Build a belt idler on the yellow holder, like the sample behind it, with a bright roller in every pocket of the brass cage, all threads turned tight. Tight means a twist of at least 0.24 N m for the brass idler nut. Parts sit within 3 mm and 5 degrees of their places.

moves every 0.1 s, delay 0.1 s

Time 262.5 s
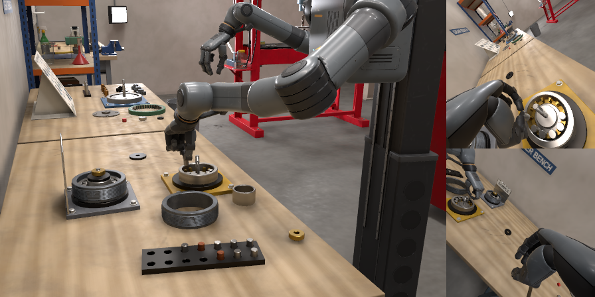C518 R492558657500600500412500453017t517530624i525563625m506563625r487540567e596542668 L473606546500600500550500413001t517467607i525443609m506456567r487459560e537540456

hold
hold
L501500500500500501500
L502502501498500505500
L502504501497500507500e504504499
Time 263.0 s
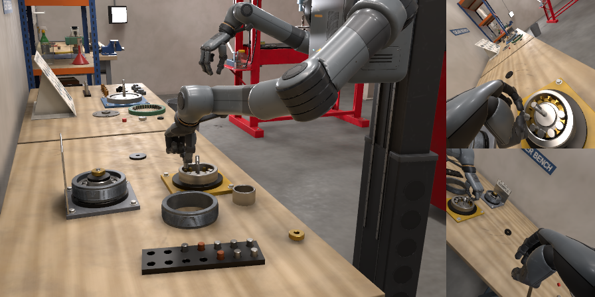C518 R492558657500600500412500453017t517530624i525563625m506563625r487540567e596542668 L473607546499600500550501413001t517467607i525443609m506456567r487459560e538540456

L502505501498500506500
L501506500499500505500
L500505500499500503500
L498504499
L497504498
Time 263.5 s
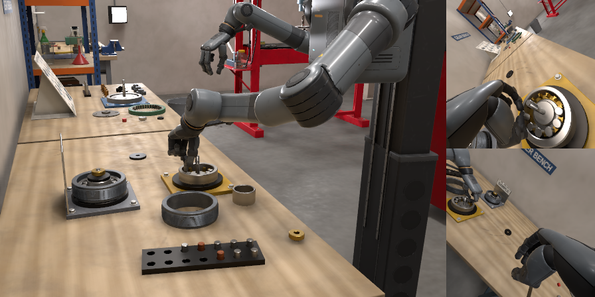C518 R492558657500600500412500453017t517530624i525563625m506563625r487540567e596542668 L473609546490599497549502413001t517467607i525443609m506456567r487459560e540543456

L498504499
L499503500
L500503500
L500503500
L500503500501500498500
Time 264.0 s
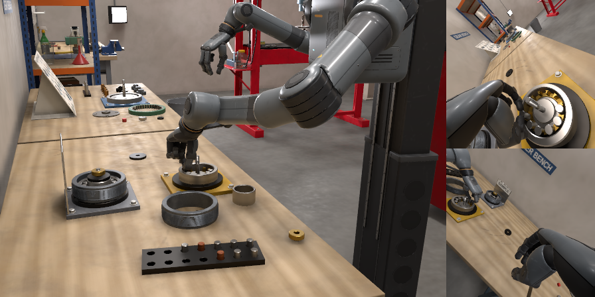C518 R492558657500600500412500453017t517530624i525563625m506563625r487540567e596542668 L472612546490599496549502413001t517467607i525443609m506456567r487459560e540544457

L500503500502500496500
L499503500502500495500
L499503500502500494500
hold
hold
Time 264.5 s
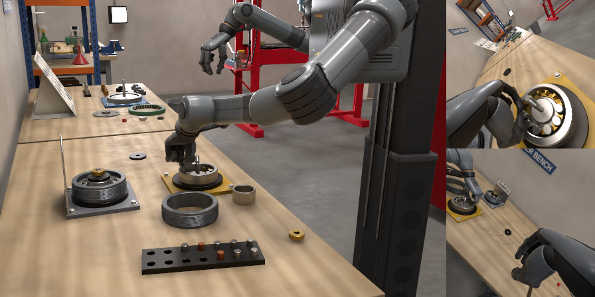C518 R492558657500600500412500453017t517530624i525563625m506563625r487540567e596542668 L472613546497600499550501413001t517467607i525443609m506456567r487459560e538542457

L500500499
hold
hold
L500500500
Lt501499499i500502499
